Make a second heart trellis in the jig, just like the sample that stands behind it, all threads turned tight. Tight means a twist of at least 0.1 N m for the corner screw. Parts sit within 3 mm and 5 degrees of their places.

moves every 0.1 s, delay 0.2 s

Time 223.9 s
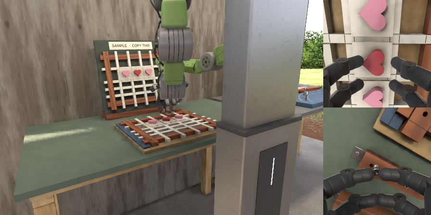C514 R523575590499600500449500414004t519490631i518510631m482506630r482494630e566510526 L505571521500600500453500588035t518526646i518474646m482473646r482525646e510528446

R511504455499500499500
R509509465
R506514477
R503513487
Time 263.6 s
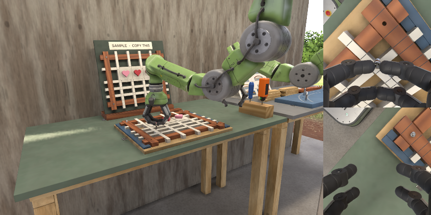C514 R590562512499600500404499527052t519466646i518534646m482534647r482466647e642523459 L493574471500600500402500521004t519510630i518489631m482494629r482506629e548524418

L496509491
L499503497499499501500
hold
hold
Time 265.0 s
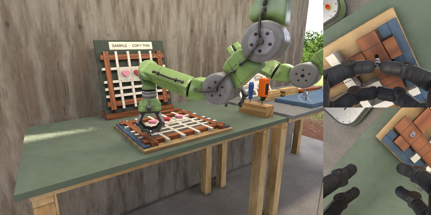C514 R590562512499600500404499527052t519466646i518534646m482534647r482466647e642523459 L488579462500600500400500501004t519510631i518490631m482494629r482506629e547526414

L501503500492500497500
L501503500495500498500
L502503500
L501502500
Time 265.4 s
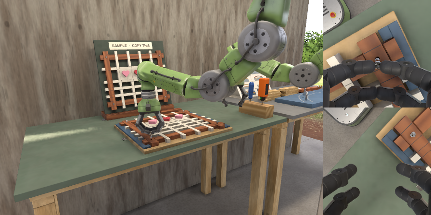C514 R590562512499600500404499527052t519466646i518534646m482534647r482466647e642523459 L488580462503599490400504501004t519510631i518490631m482494629r482506629e544524418

L501501500
L501501500
L501502500
L501502500
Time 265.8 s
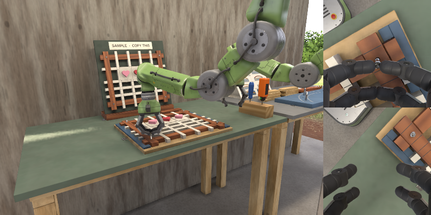C514 R590562512499600500404499527052t519466646i518534646m482534647r482466647e642523459 L488581462504599490400504501004t519510631i518490631m482494629r482506629e544524418

hold
hold
hold
L501501499
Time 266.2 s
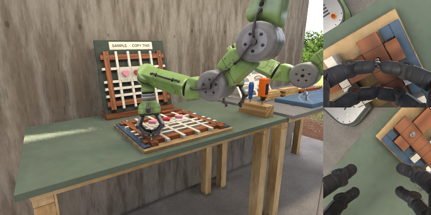C514 R590562512499600500404499527052t519466646i518534646m482534647r482466647e642523459 L488582462504599490400504501004t519510631i518490631m482494629r482506629e544524418

L501503499
L501504499
L501503500t500497498i500506497r500497499
L501502500t500499499i500502499m500501499r500499499
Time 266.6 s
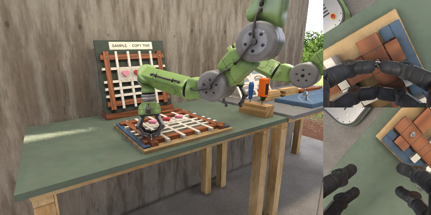C514 R590562512499600500404499527052t519466646i518534646m482534647r482466647e642523459 L488583462504599490400504501004t519510631i518490631m482494629r482506629e544524418

Lt500501500i500499500m500499500r500501500
L501500499t500504501i500495501m500495500r500505500
Lt500507501i500493501m500492501r500507501
Lr500507501
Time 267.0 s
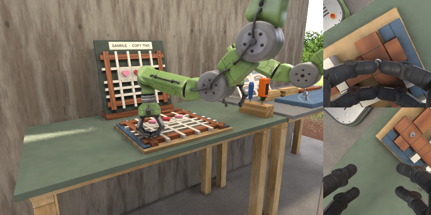C514 R590562512499600500404499527052t519466646i518534646m482534647r482466647e642523459 L488584462504599490400504501002t519510630i518491630m482493630r482507629e544524418

Lt500503500
hold
hold
R506494506500497500500 Lt500499500
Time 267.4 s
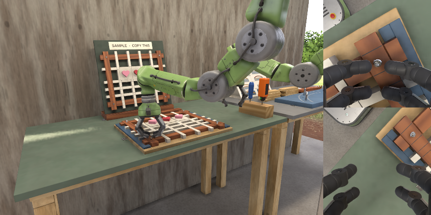C514 R590562512499600500404499527052t519466646i518534646m482534647r482466647e642523459 L488584462504599490400504501014t519516631i518485631m482486630r482514630e544525418

R512487513500492500500e501487505 L501497499e499501501
R519481521500487500500e501490504 L501488499500499500500e499498501
R523477527500483500500 L499479496500497501500
R527472533500477500500 L496474487501492501500
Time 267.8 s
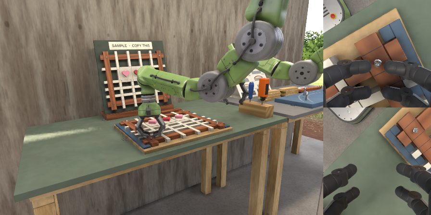C514 R593558515499600500402499519052t519466646i518534646m482534647r482466647e642521460 L488583462504599490400504501014t519515631i518485631m482485630r482515630e544525418

R531468538501471500500 L492473476502485501500
R534466539501466500500 L486474463503477501500
R535465540501463499500 L481477453503471502500
R536465539501462499500 L480480449503469502500
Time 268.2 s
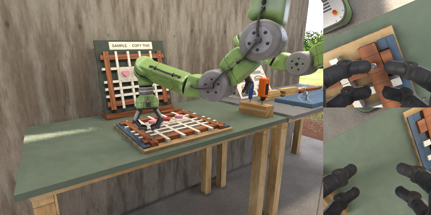C514 R604547530499600500401499484052t519466646i518534646m482534647r482466647e642512466 L485573456503600493401502486014t519515631i518485631m482485631r482515630e545524416

R537466539501461500500 L479483449503469503500
R540468538501462500500 L482486454502473503500
R544471535502463500500 L485488461501480502500
R549477528502466500500 L489490470500488501500
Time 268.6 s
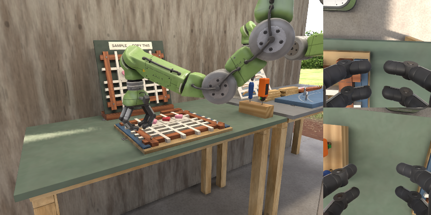C514 R619533546499600499424499436052t519466646i518534646m482534647r482466647e644497476 L477565436501600499416501446014t519515631i518485631m482485631r482515630e544524408

R553485520501469499500e516485512 L492492478500494501500
R550497510501475499500e516499506 L496496487
R542507504501481499500
R528516500501488500500
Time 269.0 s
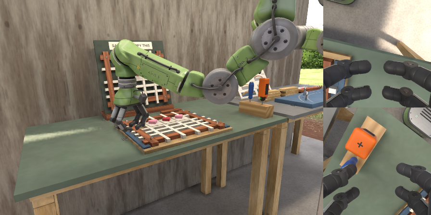C514 R641525557499600500464500407052t519466646i518534646m482534647r482466647e651487484 L472562424500600501425500433014t519515631i518485631m482485631r482515630e543523404

R515517500501494500500
R506513499
R502505499500499499500 L500499499
hold
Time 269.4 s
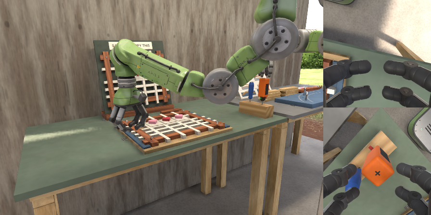C514 R649532557498600500475500403052t519466646i518534646m482534647r482466647e654491483 L472562424500600500425500433014t519515631i518485631m482485631r482515630e543523404

hold
hold
hold
R501505499500502500500
R501512498
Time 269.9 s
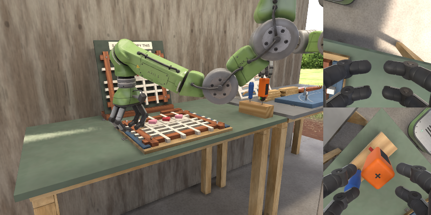C514 R649532557499600500476500403052t519466646i518534646m482534647r482466647e654491483 L472562424500600500425500433014t519515631i518485631m482485631r482515630e543523404

R501520498
R501525499500501500500
R500529499
R500528499
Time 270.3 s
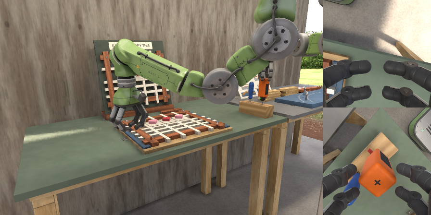C514 R649538557499600500474500403052t519466646i518534646m482534647r482466647e654494483 L472562424500600500425500433014t519515631i518485631m482485631r482515630e543523404

R501525499
R501521499
R501515498
R500509499t500502500i500497500m500497500r500503500
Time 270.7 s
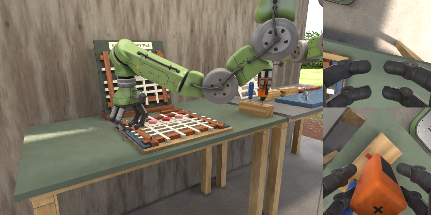C514 R649550557499600500473500404052t519466646i518534646m482534647r482466647e654502482 L472562424500600500425500433014t519515631i518485631m482485631r482515630e543523404

R501504499t500508500i500492500m500492500r500509500
R501502499t500512500i500488500m500488500r500512500
Rt500512500i500488500m500488500r500512500
Rt500511500i500489500m500489500r500511500
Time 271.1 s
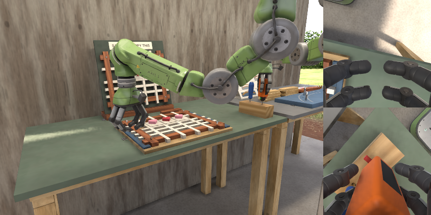C514 R649552557499600500473500404039t519472646i518528647m482528647r482473647e654504481 L472562424500600500425500433014t519515631i518485631m482485631r482515630e543523404

Rt500506498i500490497m500490497r500510497
Rt500514495i500478491m500478491r500523491
Rt500523489i500466482m500466482r500534482
Rt500523489r500534482
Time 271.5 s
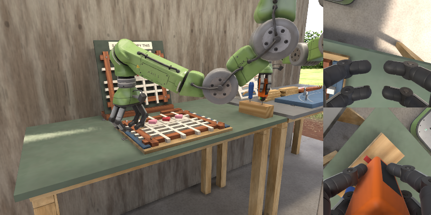C514 R649553557499600500473500404024t519480646i518520646m482520647r482480647e654504481 L472562424500600500425500433014t519515631i518485631m482485631r482515630e543523404

Rm500468483
Rt499521490i500469484m500469484
Rr500532483
hold
hold
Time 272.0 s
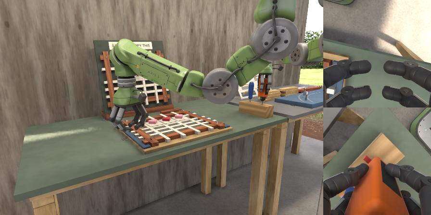C514 R649553557499600500473500404020t519482645i518518645m482518645r482482646e654504481 L472562424500600500425500433014t519515631i518485631m482485631r482515630e543523404

hold
hold
R500497499
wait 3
R501497499
R501494499
R501488499
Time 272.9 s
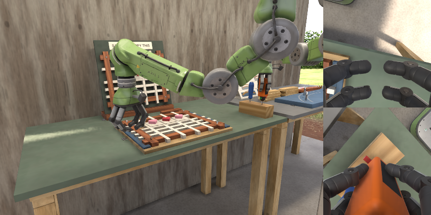C514 R649552557499600500473500404020t519482645i518518645m482518645r482482646e654504481 L472562424500600500425500433014t519515631i518485631m482485631r482515630e543523404

R501483498
R500476498
R500472499
R500469500
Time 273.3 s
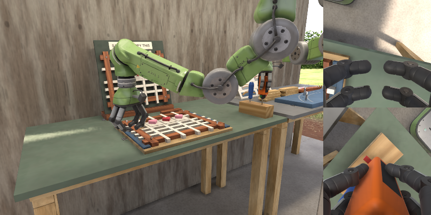C514 R649548557499600500473500404020t519482645i518518645m482518645r482482646e654501481 L472562424500600500425500433014t519515631i518485631m482485631r482515630e543523404

R499470499
R490474496
R477479492
R460487487
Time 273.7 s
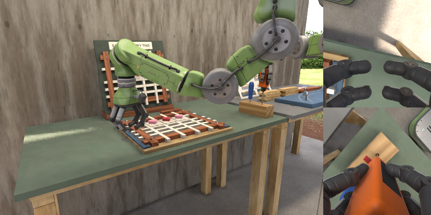C514 R649537557499600500473500404020t519482645i518518645m482518645r482482646e654495482 L472562424500600500425500433014t519515631i518485631m482485631r482515630e543523404

R447493483
R440497478500499500500 L500500499
R439498473
R441498467
